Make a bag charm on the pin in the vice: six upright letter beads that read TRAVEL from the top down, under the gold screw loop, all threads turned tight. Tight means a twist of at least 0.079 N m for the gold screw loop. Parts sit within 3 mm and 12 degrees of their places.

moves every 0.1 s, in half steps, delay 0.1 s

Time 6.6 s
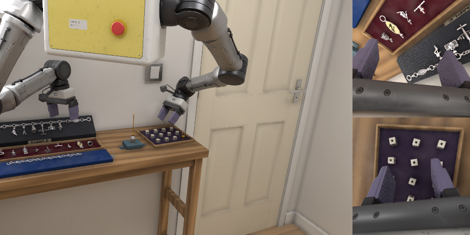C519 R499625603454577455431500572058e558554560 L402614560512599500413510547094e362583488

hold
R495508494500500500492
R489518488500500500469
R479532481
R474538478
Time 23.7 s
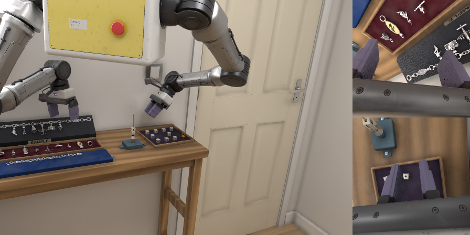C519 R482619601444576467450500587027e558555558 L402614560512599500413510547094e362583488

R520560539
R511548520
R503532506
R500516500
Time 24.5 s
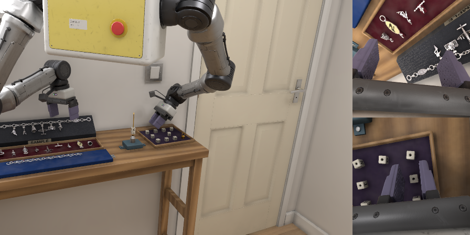C519 R487633610445577467449500586027e547560561 L402614560512599500413510547094e362583488

R500520500
R499526499
R500524500
R500514500
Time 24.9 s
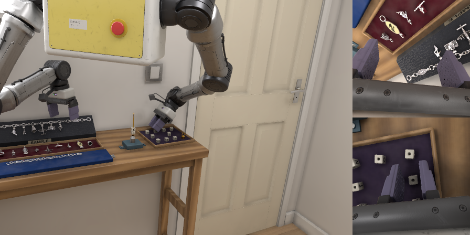C519 R486638610445577467449500586027e544562561 L402614560512599500413510547094e362583488

R499504501
hold
R500500500500500500483
hold
hold
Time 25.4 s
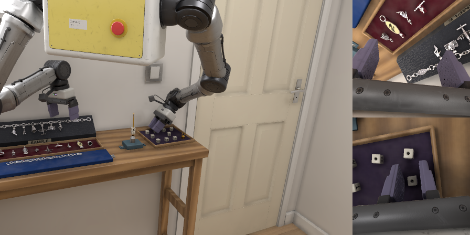C519 R486639610445577467449500586027e543562561 L402614560512599500413510547094e362583488

hold
hold
hold
hold
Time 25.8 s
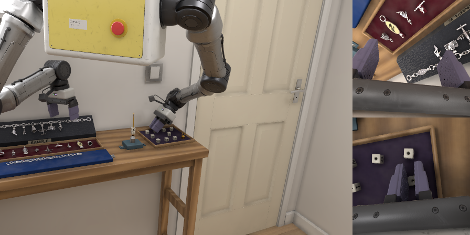C519 R486639610445577467450500586014e543562561 L402614560512599500413510547094e362583488

hold
R501490501
R500476500
R499452496
R493434487
R484426468500502500500
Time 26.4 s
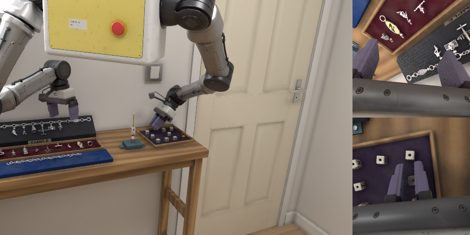C519 R486633609445577468450500586014e547560561 L402614560512599500413510547094e362583488

R472428450
R465430437499502501500
R462434434
R464434432499502501500
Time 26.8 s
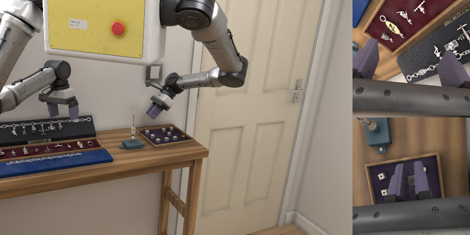C519 R481618600444577469451500587014e559555558 L402614560512599500413511547094e362583488

R462436431
R460444428499502501500e523482495
R457454425
R460472428500502500500
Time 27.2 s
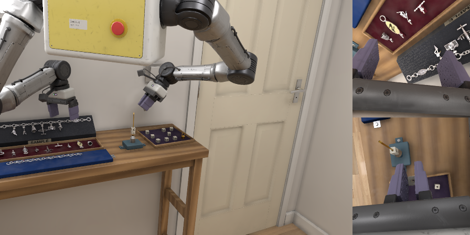C519 R473605585444577469452500588014e566551556 L402614560512599500413511547094e362583488

R464488432
R473498448
R482502470
R493502487
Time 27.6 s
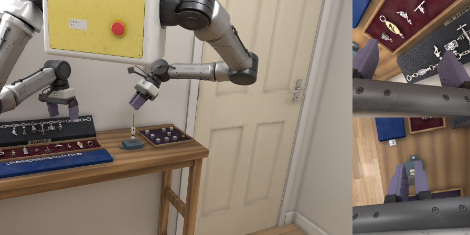C519 R466601571443577470453500588014e566552554 L402614560512599500413510547094e362583488

hold
R500500500
hold
hold
hold
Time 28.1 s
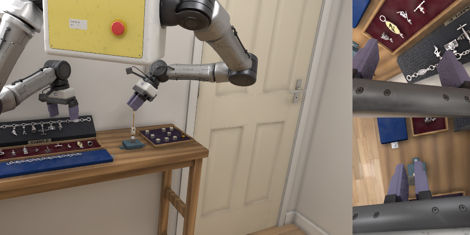C519 R465601570443577470453500588014e566553554 L402614560512599500413510547094e362583488

R500506500
R500514500
R499518499
R500520500
R500528500
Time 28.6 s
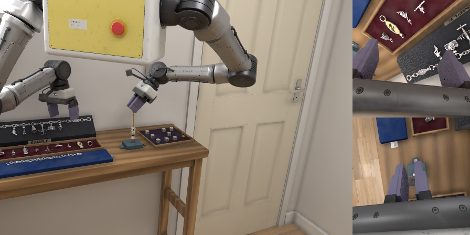C519 R465604569443577470453500588014e566554554 L402614560512599500413510547094e362583488

R500540500
R500552500
R500556500
R500548500
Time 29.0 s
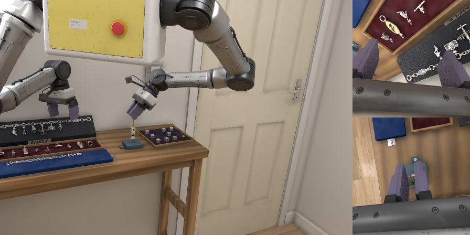C519 R465612570443577470453500588014e564557552 L402614560512599500413510547094e362583488

R500532500500500500510
R500516500
hold
hold
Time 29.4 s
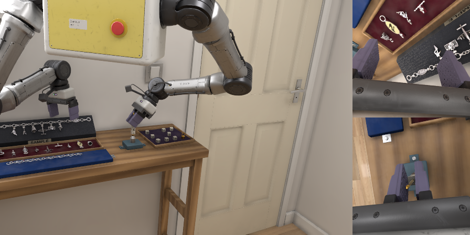C519 R465619569443576469453500588019e562561550 L402614560512599500413510547094e362583488

hold
hold
R501488501
R504472502
R504450502500500500503
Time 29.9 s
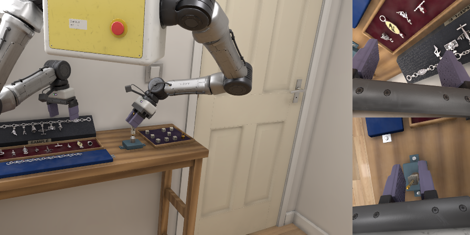C519 R465618569443577470453500588024e562560551 L402614560512599500413510547094e362583488

R506432503
R508424509
R512432516500502500500
R527460535500504500500
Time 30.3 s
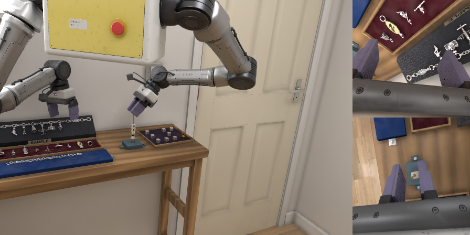C519 R466605570443577470453500588024e566555553 L402614560512599500413511547094e362583488

R542488554500506500500
R553514568500508500500
R557530575500508500500e510492499
R557542575500508500500e503498500
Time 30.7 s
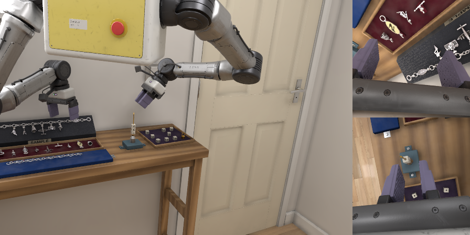C519 R474601581442577472457500590027e570550553 L402614560512599500413510547094e362583488

R556546574500508500500
R553548571500510500500
R553550571500510500500
R556552571500508500500
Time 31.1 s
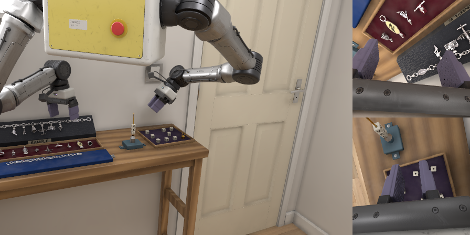C519 R486611597440576476463500593027e569551553 L402614560512599500413510547094e362583488

R554550572500508500500
R553550571501510499500
R550550568501510499500
R544550555501508499500
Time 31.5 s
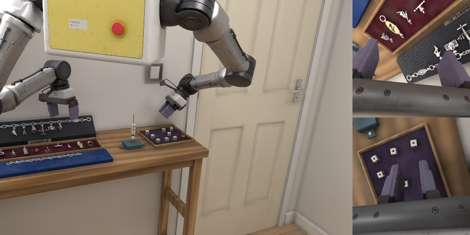C519 R499623614438576480470500595027e560555557 L402614560512599500413510547094e362583488

R530548540
R516542520
R504532507
R500516500
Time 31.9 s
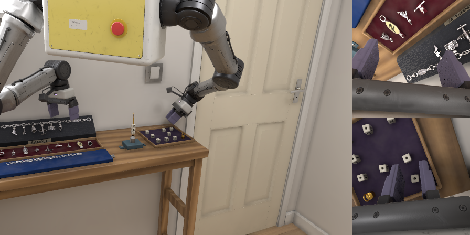C519 R504631621438576482472500596027e553558560 L402614561512599500413510547094e362583488

hold
hold
R500510500500502500500
R500522500
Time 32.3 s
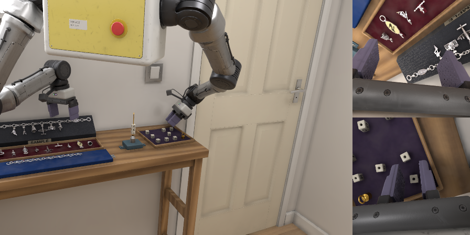C519 R504633621438577482472500596027e552559560 L402614560512599500413510547094e362583488

R499526501500502500500
R499524501500502500500
R500516500
hold
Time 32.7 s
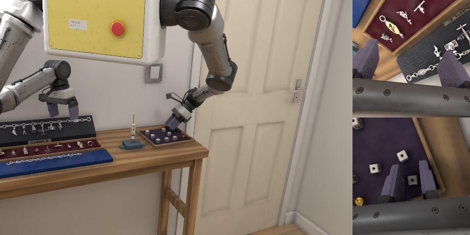C519 R504638621438576483473500596027e548561561 L402614560512599500413510547094e362583488

hold
R500498500500502500483
hold
R500500500
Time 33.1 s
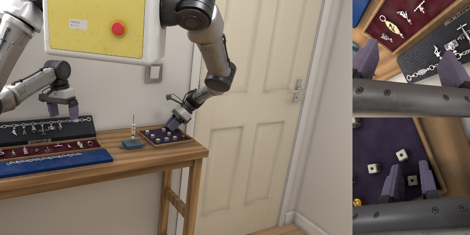C519 R504639621438576483474500597027e547561560 L402614561512599500413510547094e362583488

hold
hold
hold
hold
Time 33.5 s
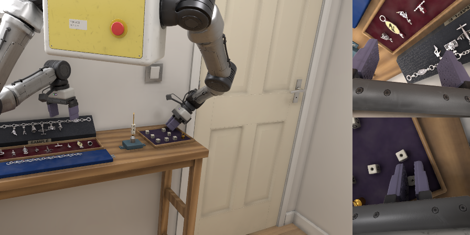C519 R504639621438576483474500597014e547561560 L402614560512599500413510547094e362583488

hold
R500488500
R500474500
R496450493
R485434481500498500500
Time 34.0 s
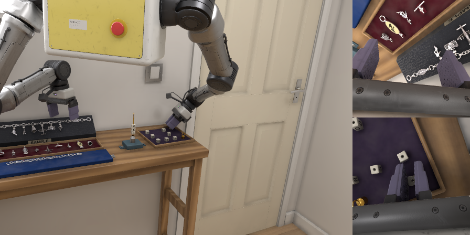C519 R504636621438576484474500597014e550560560 L402614560512599500413510547094e362583488

R470430460500494500500
R455438441500490500500
R443444428499490501500
R441450426499490501500
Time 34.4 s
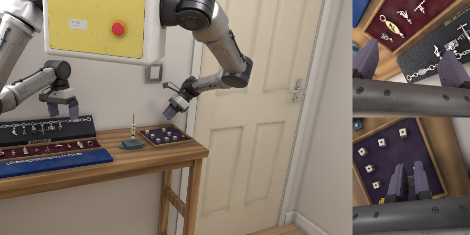C519 R497621611439577481470500595014e565554554 L402614560512599500413511547094e362583488

R441452426499490501500e527482491
R441450426499490501500
R441450426499490501500
R443452425500490500500
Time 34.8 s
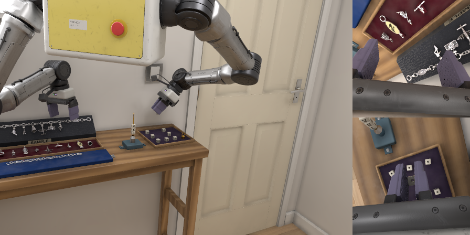C519 R486612597440577477464500593014e569551553 L402614560512599500413511547094e362583488

R441456423500490500500
R439462423500490500500
R440476428499490501500
R448490433499492501500
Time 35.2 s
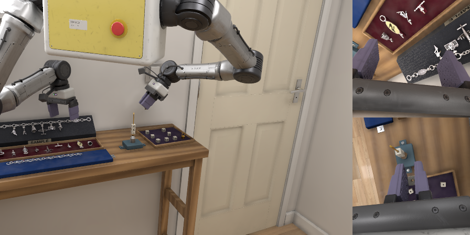C519 R474602581442577473458500591014e570550553 L402614560512599500413511547094e362583488

R463500449499494501500
R475502468500496500500
R488502487
hold
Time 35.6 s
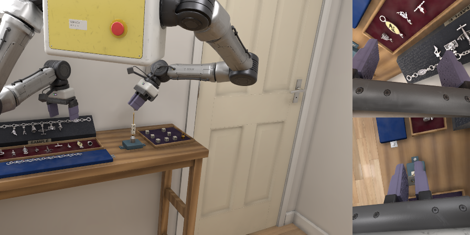C519 R465601570443577470454500589014e566553554 L402614560512599500413510547094e362583488

hold
hold
R500506500
R501514499
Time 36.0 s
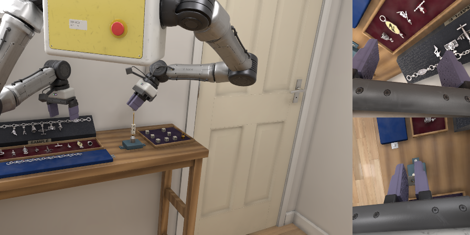C519 R465602570443577470453500588014e566553554 L402614560512599500413510547094e362583488

R501520499
R500526500
R499540501
R500552500
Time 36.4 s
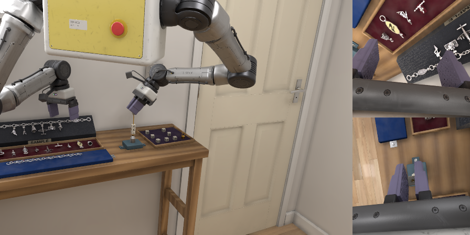C519 R465608570443577470453500588014e565556553 L402614561512599500413510547094e362583488

R500548500
R500536500500500500510
R500518500
hold
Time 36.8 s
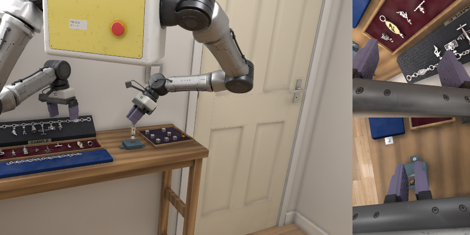C519 R465616569443576470453500588014e563559551 L402614560512599500413510547094e362583488

hold
hold
hold
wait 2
R501488501
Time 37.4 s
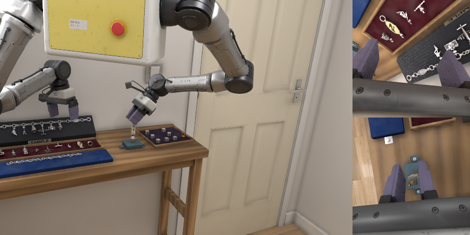C519 R465616569443576470453500588024e563559551 L402614560512599500413510547094e362583488

R503472503500500500503
R506448503
R510430505e521462513
R522436512e527460511
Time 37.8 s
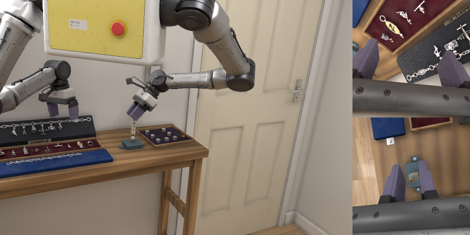C519 R465610570443576470453500588027e565556552 L402614560512599500413510547094e362583488

R539458521
R561492530
R578516539
R582542543500502500500
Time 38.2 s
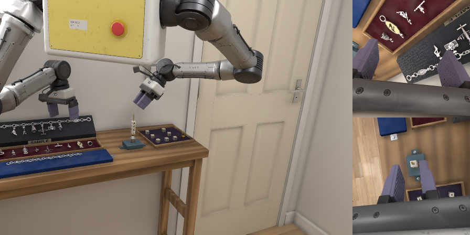C519 R473601574443577470453500588027e571549552 L402614560512599500413511547094e362583488

R579556543
R577566540500502500500
R575568539
R577568538500502500500
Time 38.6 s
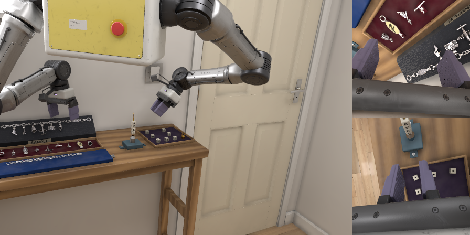C519 R492613584442576470455500589027e576551546 L402614560512599500413510547094e362583488

R574568538
R560566531501502499500
R545560524
R524548513
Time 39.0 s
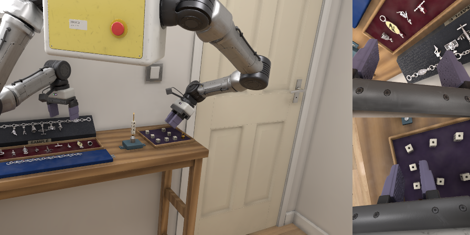C519 R507627592442576471456500590027e573555545 L402614561512599500413510547094e362583488

R507534504
R500518500
hold
hold
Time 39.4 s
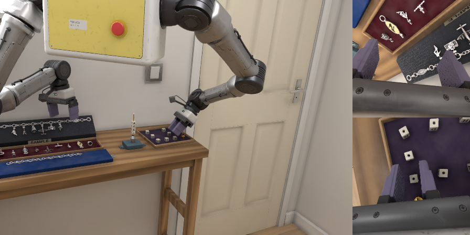C519 R509633593442576471456500590027e571557545 L402614560512599500413510547094e362583488

hold
R500510500
R500520500
R497526500
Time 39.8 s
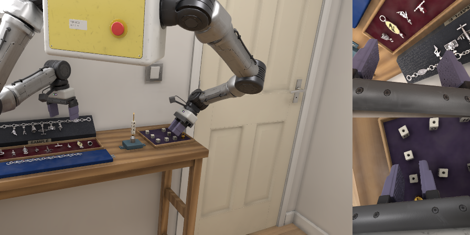C519 R509634593442577472456500590027e571557545 L402614560512599500413510547094e362583488

R500524500500502500500
R500516500
hold
hold
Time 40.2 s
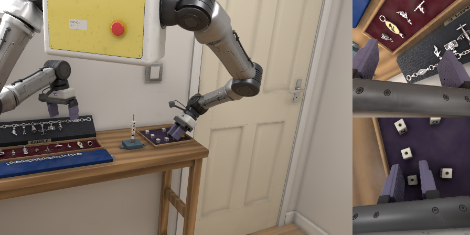C519 R509639593442577472456500590027e569560545 L402614560512599500413510547094e362583488

R500500500500500500483
hold
hold
hold
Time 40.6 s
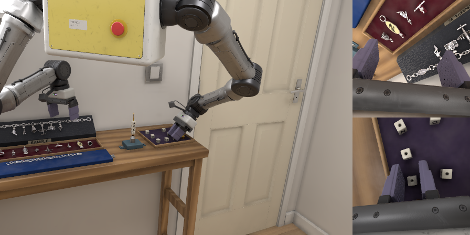C519 R508639593442577472456500590021e569560545 L402614560512599500413510547094e362583488

hold
hold
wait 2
R500488500
R500472500
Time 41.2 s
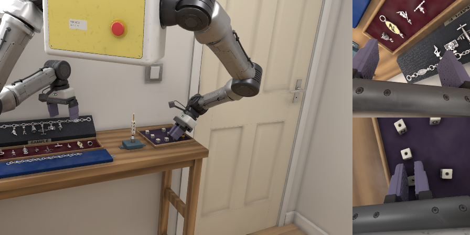C519 R508639593442577472456500590014e569560545 L402614560512599500413510547094e362583488

R494450497
R483434491
R462426481500498500500e527466502
R444428470e520470506
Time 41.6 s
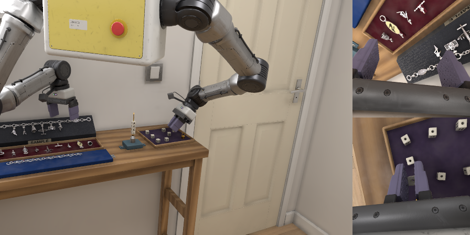C519 R505625591443577472456500590014e575554545 L402614560512599500413511547094e362583488

R430432464499498501500
R428436461499498501500
R425436461
R426440462500498500500
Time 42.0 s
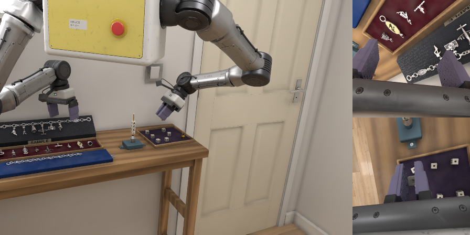C519 R491613584443577471455500589014e576550546 L402614560512599500413511547094e362583488

R422444461
R419452458499498501500
R421470460
R429488463500498500500
